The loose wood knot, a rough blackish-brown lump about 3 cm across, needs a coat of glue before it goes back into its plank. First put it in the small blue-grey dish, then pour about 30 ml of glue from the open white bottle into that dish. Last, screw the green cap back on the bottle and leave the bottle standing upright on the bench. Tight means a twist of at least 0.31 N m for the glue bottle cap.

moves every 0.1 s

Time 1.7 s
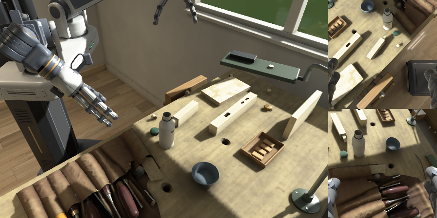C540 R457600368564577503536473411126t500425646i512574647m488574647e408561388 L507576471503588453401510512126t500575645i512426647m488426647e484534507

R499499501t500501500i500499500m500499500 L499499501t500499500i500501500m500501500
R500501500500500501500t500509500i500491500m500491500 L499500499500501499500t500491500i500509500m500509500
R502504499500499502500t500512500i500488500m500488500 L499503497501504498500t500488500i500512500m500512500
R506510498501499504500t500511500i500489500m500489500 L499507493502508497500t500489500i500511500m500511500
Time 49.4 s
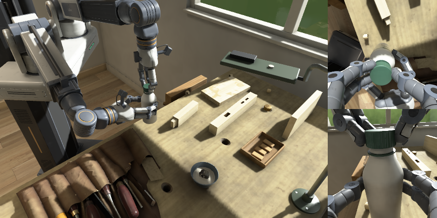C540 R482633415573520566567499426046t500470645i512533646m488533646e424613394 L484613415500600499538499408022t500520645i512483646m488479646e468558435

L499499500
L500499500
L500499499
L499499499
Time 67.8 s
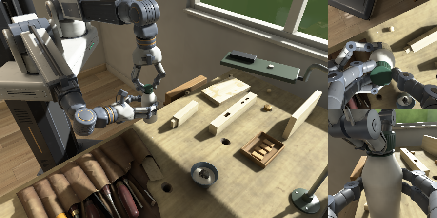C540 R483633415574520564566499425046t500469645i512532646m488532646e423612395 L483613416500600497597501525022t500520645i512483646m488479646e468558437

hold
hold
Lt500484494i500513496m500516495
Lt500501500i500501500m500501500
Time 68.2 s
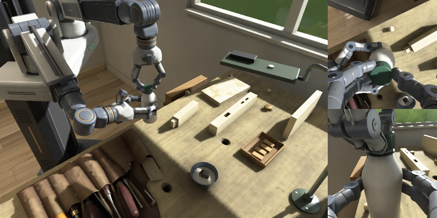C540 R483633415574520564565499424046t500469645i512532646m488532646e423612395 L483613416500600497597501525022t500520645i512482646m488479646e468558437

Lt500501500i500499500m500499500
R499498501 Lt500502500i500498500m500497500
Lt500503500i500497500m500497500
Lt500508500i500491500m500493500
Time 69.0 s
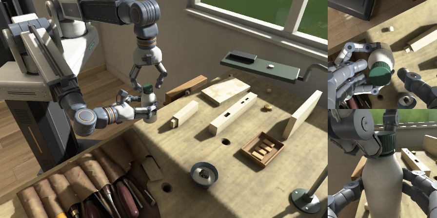C540 R483633415573520565567499425046t500469645i512532646m488532646e423612395 L484613416500600498597501524045t500532645i512469646m488469647e468558437

L499496501
L499491502
R500498500 L499486504499499499500t500509500i500491500m500491500
R502499498500501500500 L498482508497497498500t500518500i500483500m500483500
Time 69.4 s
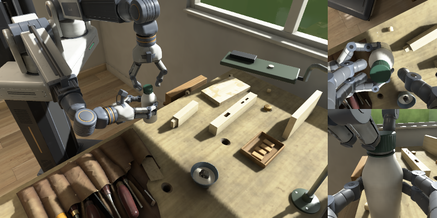C540 R483633415573520565567499425046t500469645i512532646m488532646e423612395 L483610417500600497597500524049t500533645i512467646m488468647e467556438

R506499494500503500500 L497483515495495496500t500524500i500476500m500476500
R512499488500506500500 L496486522493493494500t500523500i500475500m500475500
R518500482500509500500 L496490527491491493500t500517500
R523503477500511500500 L495494530489489492500
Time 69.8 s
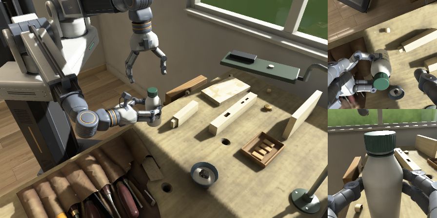C540 R488633409578520559561499421046t500469645i512532646m488532646e425613393 L482605424509599488594496534103t500560646i512440647m488440647e461552450

R523509476500512500500 L494496531488489492500
R521515479500512500500 L493496532488489492500t500501500
R515520484500511500500 L493495531488489492500
R510524489500509500500 L492494531488489492500
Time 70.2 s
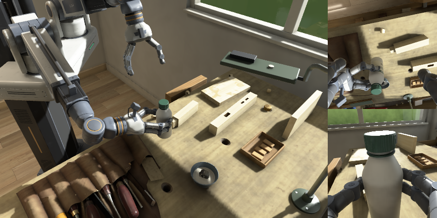C540 R497640400587520546547500412046t500469645i512532646m488532646e429619391 L480604437523594474587492549110t500564646i512437647m488437647e450555470

R505523494500506500500 L492495527489491493500
R502518499 L494496522491493494500
R500511501 L496497515494495496500
R499506501 L497497509497497498500
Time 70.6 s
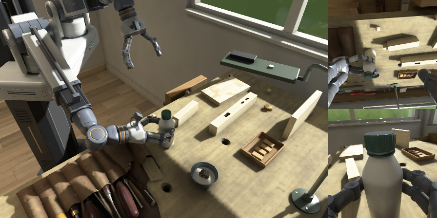C540 R499648398589519542542500409046t500469645i512532646m488532646e430625391 L478602445534587465580492560110t500564646i512437647m488437647e440558484

hold
R499500500
hold
L499499501
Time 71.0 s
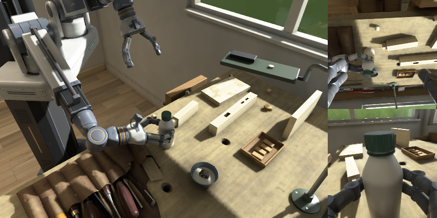C540 R498649398589519542542500409046t500469645i512532646m488532646e430626391 L478602446535587464579493561110t500564646i512437647m488437647e440558485

hold
hold
hold
Rt500518495i500486498m500486498
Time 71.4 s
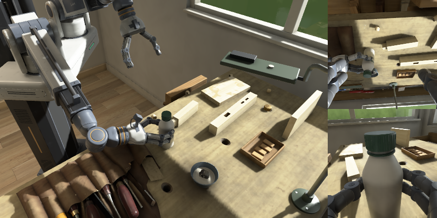C540 R498649398589520542542500409046t500469645i512532646m488532646e430626391 L478602446535587465579493560110t500564646i512437647m488437647e440558485

Rt500499500i500499500m500499500
Rt500498500i500501500m500501500
Rt500498500i500502500m500502500
Rt500498500i500503500m500503500
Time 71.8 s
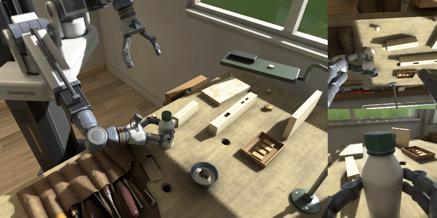C540 R498649398589520542542500409052t500466645i512535647m488535647e430626391 L478602446535587465579493560110t500564646i512437647m488437647e440558485

Rt500492500i500507500m500507500
Rt500489500i500509500m500509500
Rt500492500i500506500m500506500
hold
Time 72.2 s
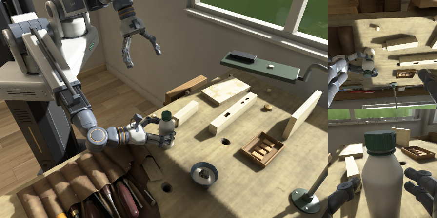C540 R498649398589520542542500409069t500457645i512542647m488543647e430626391 L478602446535587465579493560110t500564646i512437647m488437647e440558485

hold
R498498500t500493500i500507500m500507500
R495497499
R489495496
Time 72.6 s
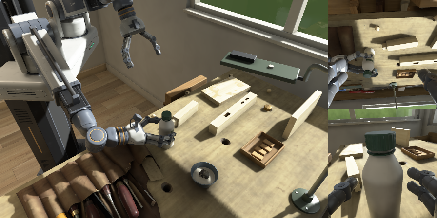C540 R498649398589520542542500409079t500451645i512547647m488547647e429626391 L478602446535587465579493560110t500564646i512437647m488437647e440558485

R483492493
R478488490499500502500t500493500i500507500m500507500
R474482489497499504500t500486500i500515500m500515500
R473476488496498508500t500478500i500521500m500522500
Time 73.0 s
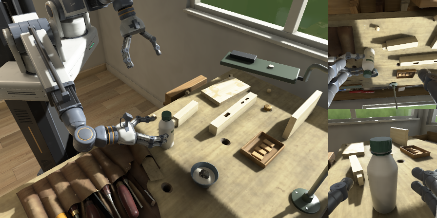C540 R489644394588523541543499410095t500443645i512555647m488556647e422621388 L478602446535587465579493560110t500564646i512437647m488437647e440558485

R473471488495499511500t500481500i500515500m500514501
R475471489494500512500t500489500i500511499m500511499
R477474491495500511500t500496499
R482479493496500509500t500499500
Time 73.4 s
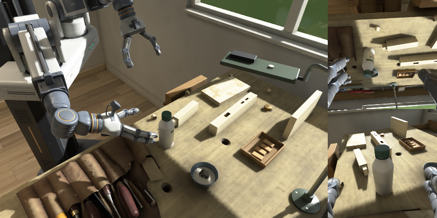C540 R478634389583540540544500410126t500425646i512573647m488573647e416604386 L478602446535587465579493560110t500564646i512437647m488437647e440558485

R488485495497501507500m500501500
R493492498498501504500
R497496500t500501500
hold
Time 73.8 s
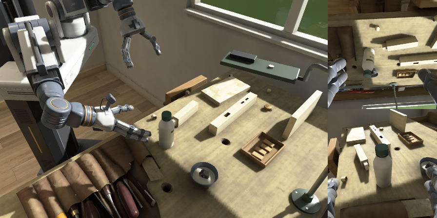C540 R475630387580547538543500409126t500424645i512574646m488574647e414598386 L478602446535587465579493560110t500564646i512437647m488437647e440558485

hold
hold
hold
hold
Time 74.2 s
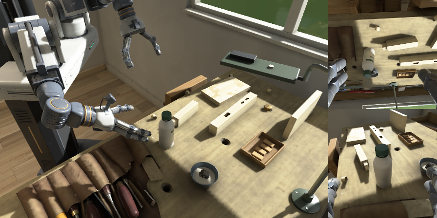C540 R475630387580546538543500410126t500425645i512574646m488574647e414598386 L478602446535587465579493560110t500564646i512437647m488437647e440558485

hold
R499499501
hold
hold
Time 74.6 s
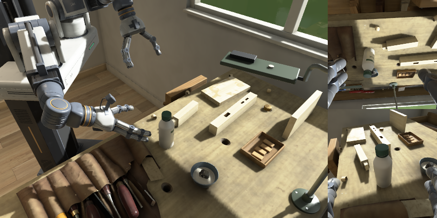C540 R475630387580546538543500410126t500425645i512574646m488574647e414598386 L478602446535587465579493560110t500564646i512437647m488437647e440558485

hold
hold
hold
hold
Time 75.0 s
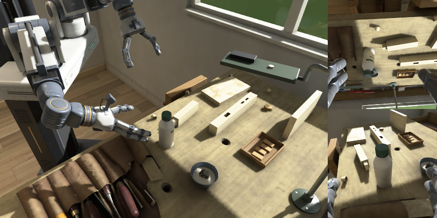C540 R475630387580546538543500410126t500425645i512574646m488574647e414598386 L478602446535587465579493560110t500564646i512437647m488437647e440558485

hold
hold
hold
hold
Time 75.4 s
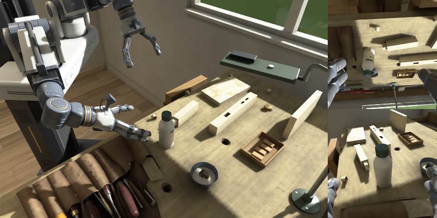C540 R475630387580546538543500410126t500425645i512574646m488574647e414598386 L478602446535587465579493560110t500564646i512437647m488437647e440558485

done
